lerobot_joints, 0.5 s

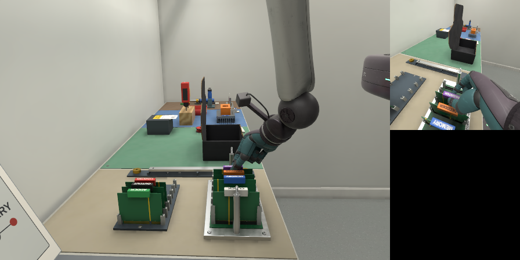R joints -17 66 0 124 60 -50 58, 433 -24 95, 51 5 -86, 8 -100 -2, 0, tips 18 36 124, 17 56 125, 6 45 63, -10 43 56, -22 41 51. Torso joints 906. Base. Camera 410 644 385, 18 -95 -27, -98 -17 -3
{"j1.pos": -17.2, "j2.pos": 66.0, "j3.pos": -0.3, "j4.pos": 124.0, "j5.pos": 59.9, "j6.pos": -49.8, "j7.pos": 57.6, "grip.pos": 0, "thumb_x.pos": 18.3, "thumb_y.pos": 36.3, "thumb_z.pos": 123.9, "index_x.pos": 17.1, "index_y.pos": 56.2, "index_z.pos": 124.7, "middle_x.pos": 6.2, "middle_y.pos": 44.9, "middle_z.pos": 63.0, "ring_x.pos": -9.8, "ring_y.pos": 43.0, "ring_z.pos": 55.9, "little_x.pos": -21.9, "little_y.pos": 41.4, "little_z.pos": 51.0, "t1.pos": 905.8, "forward.pos": 0.0, "left.pos": 0.0, "turn_left.pos": 0.0}

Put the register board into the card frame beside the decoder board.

{"j1.pos": -17.3, "j2.pos": 64.5, "j3.pos": -0.3, "j4.pos": 124.3, "j5.pos": 61.1, "j6.pos": -48.3, "j7.pos": 55.6, "grip.pos": 5, "thumb_x.pos": 18.4, "thumb_y.pos": 32.5, "thumb_z.pos": 123.9, "index_x.pos": 16.7, "index_y.pos": 59.9, "index_z.pos": 124.8, "middle_x.pos": 6.2, "middle_y.pos": 44.9, "middle_z.pos": 62.9, "ring_x.pos": -9.8, "ring_y.pos": 43.1, "ring_z.pos": 55.6, "little_x.pos": -21.1, "little_y.pos": 40.7, "little_z.pos": 51.2, "t1.pos": 904.9, "forward.pos": 0.0, "left.pos": 0.0, "turn_left.pos": 0.0}
